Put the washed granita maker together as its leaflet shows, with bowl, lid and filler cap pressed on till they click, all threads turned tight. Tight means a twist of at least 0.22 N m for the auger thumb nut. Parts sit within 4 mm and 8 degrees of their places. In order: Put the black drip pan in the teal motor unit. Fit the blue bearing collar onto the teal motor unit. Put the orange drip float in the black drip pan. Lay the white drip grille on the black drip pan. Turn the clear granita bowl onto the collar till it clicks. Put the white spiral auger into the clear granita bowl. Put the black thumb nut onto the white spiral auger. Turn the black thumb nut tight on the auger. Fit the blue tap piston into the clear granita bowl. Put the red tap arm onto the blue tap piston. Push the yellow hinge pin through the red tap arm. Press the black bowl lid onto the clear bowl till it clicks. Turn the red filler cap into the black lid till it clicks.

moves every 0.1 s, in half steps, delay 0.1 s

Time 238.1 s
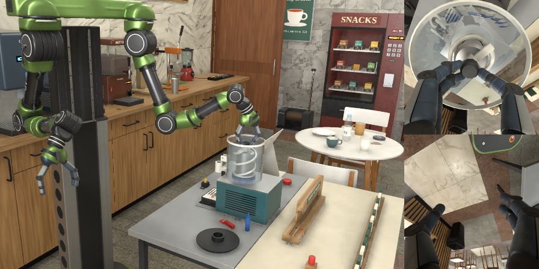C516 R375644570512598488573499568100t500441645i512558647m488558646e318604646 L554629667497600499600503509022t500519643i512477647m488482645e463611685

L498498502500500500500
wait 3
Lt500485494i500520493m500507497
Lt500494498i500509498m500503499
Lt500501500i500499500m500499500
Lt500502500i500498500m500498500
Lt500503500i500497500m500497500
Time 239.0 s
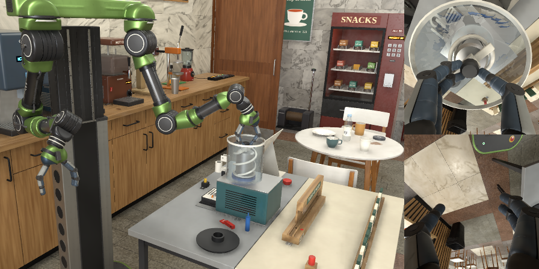C516 R375644570512598488573499568100t500441645i512558647m488558646e318604646 L554629667496600499599504509024t500520644i512475647m488482646e463611684

Lt500503500i500497500m500496500
hold
Lm500497500
Li500501500
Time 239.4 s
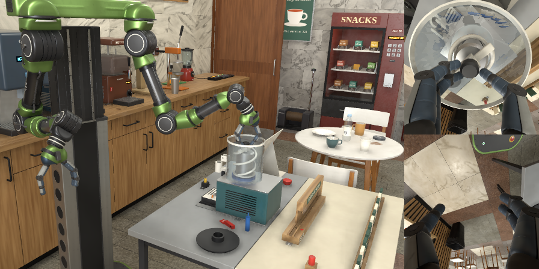C516 R375643570512598488573499568100t500441645i512558647m488558646e318604646 L554629667497600499600504509032t500523644i512472647m488478646e463611684

L497488504502494500500m500498500
L496476510502480500500m500499500
L496462510502464500500m500501500
L497456506502450500500
L499454496502452498500t500501500m500499500
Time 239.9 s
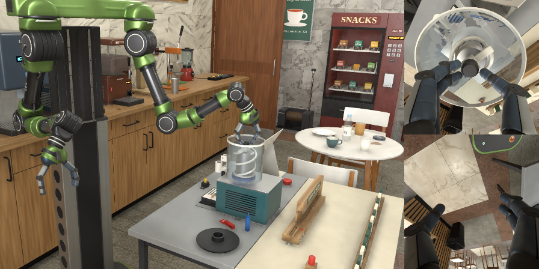C516 R375644570512598488573499568100t500441645i512558647m488558646e318604646 L554626668496600499598504518032t500524644i512473647m488476646e464610684

L501456484502460498500t500503501m500497501
L502458454501476496500
L503460419501486492500t500503502m500497501
L502472389502494490500t500502501
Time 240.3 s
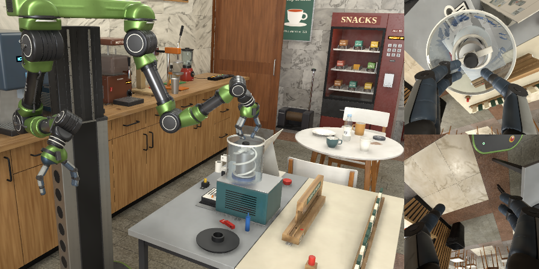C516 R375643570512598488573499568100t500441645i512558647m488558646e318604646 L554619666498600499591502541035t500526644i512473647m488475646e469608681

L503488373502496490500t500501501i500501500m500499500
L498518376501496492500
L494550388499496494500
L490584403499496494500m500501500
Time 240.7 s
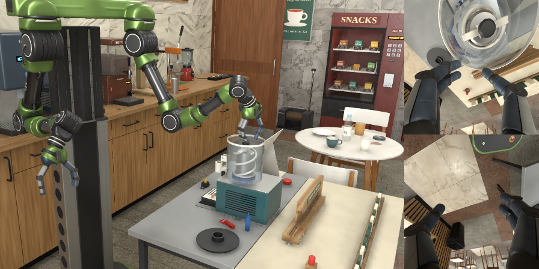C516 R375644570512598488573499568100t500441645i512558647m488558646e318604646 L555617646503600500590497544037t500528646i512473647m488473647e471605672

L487610417499496496500
L486628427497496495500
L486638437497496495500
L486644447494496497500
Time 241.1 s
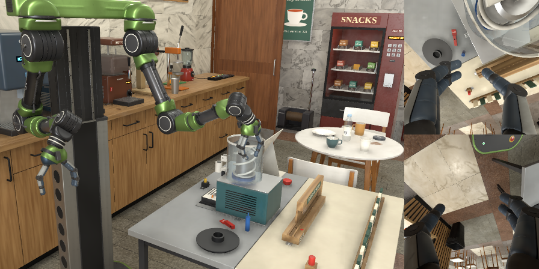C516 R375643570512598488573499568100t500441645i512558647m488558646e318604646 L553633631505600500589495546037t500528646i512474647m488474647e467606668

L491648458492496497500
L493650470488498498500
L495648481486500500500
L496636489486500500500
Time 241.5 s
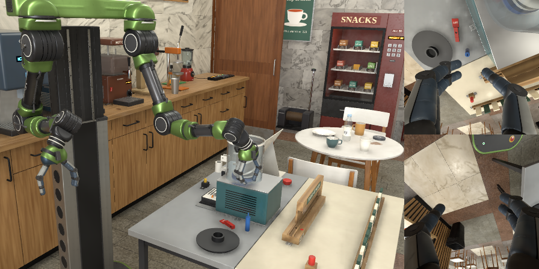C516 R375644570513598488573499568100t500441645i512558647m488558646e318604646 L552657623507600497587495548036t500528646i512474647m488474647e464607668

L499618494488500500500
L498592498490500498500
L498568498492500499500
L498542500
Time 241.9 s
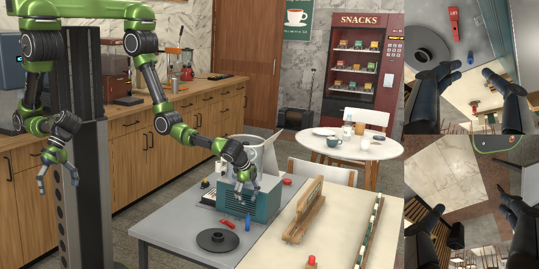C516 R375643570513598488573499568100t500441645i512558647m488558646e318604646 L552677621506599491587499548036t500528646i512474647m488474647e464607668

hold
hold
hold
hold
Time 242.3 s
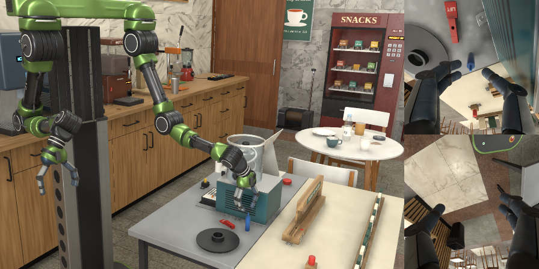C516 R375644570513598488573499568100t500441645i512558647m488558646e318604646 L552684620507599488587500548036t500528646i512474647m488474647e465607668

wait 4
L500498502
hold
hold
hold
L505512495t500499500i500501500
L510526489498498500500t500495499i500504499m500503499
L510540486t500496500i500504500m500503500
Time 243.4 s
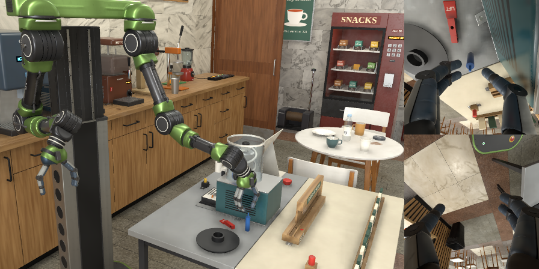C516 R375644570513598488573499568100t500441645i512558647m488558646e318604646 L552685620507599488587500548036t500527646i512474647m488474647e465607667

L508546487t500496499i500504499
L506544491t500492498i500507499m500506499
L503538494t500498500i500501500m500501500
L500524498t500501500
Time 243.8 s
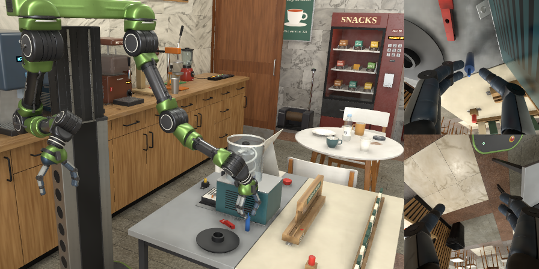C516 R375644570512598488573499568100t500441645i512558647m488558646e318604646 L554692618507599488587500549024t500520644i512480646m488479646e470603664

Lt500504501
hold
Lt500497500i500504500m500503500
Lt500496500m500504500
Li500505500
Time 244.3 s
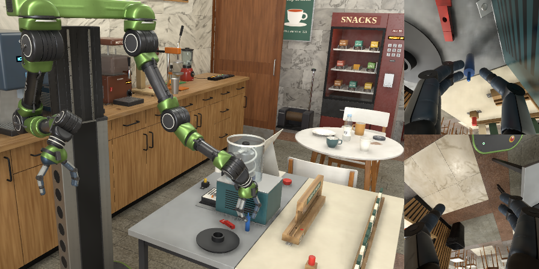C516 R375644570513598488573499568100t500441645i512558647m488558646e318604647 L554695618507599488587500549027t500523645i512479646m488478646e472602662

Lt500496500i500505500m500504500
Lt500496500i500505500m500504500
Lt500496500i500505500m500504500
Lt500496500i500505500m500504500
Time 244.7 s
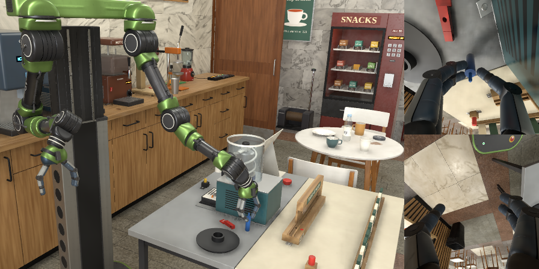C516 R375644570512598488573499568100t500441645i512558647m488558646e318604646 L554695618507599488587500549016t500517645i512485647m488483646e472602662

Lt500501500i500501500m500504500
Lt500499499i500502499m500501499
Lt500493497i500505497m500504498
Lt500488495i500508496m500506497
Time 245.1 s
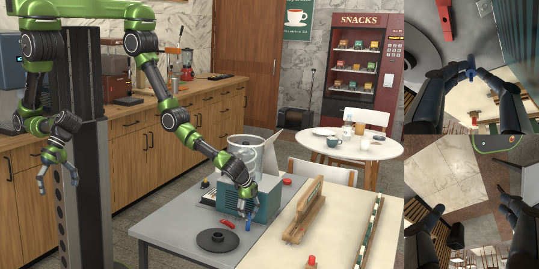C516 R375644570513598488573499568100t500441645i512558647m488558646e318604646 L554695618507599488587500549014t500517645i512487647m488486647e472602662

L500498500t500491497i500506498m500505498
Lm500506498
Li500506498
Li500507498
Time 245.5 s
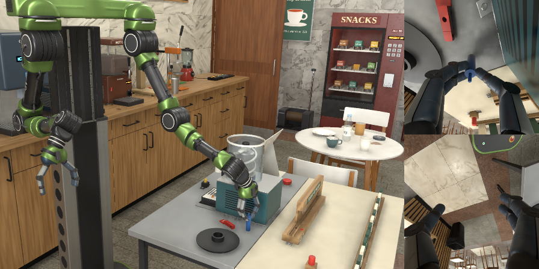C516 R375644570512598488573499568100t500441645i512558647m488558646e318604646 L554695618507599488587500549011t500514644i512487646m488486646e473602662

hold
hold
L498470502
L495440503500498500500t500492497i500507497
